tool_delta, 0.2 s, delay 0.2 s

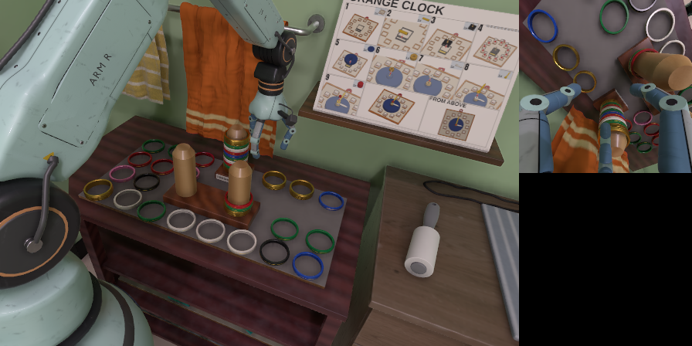R 53 465 717, 1 100 -1, -100 1 -6, 80, tips 0 -48 147, 41 24 147, -42 24 147. Base. Camera 1411, 5 62 79, 100 -8 0

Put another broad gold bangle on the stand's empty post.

R456465583502499492502t500499500i501501500m499501500
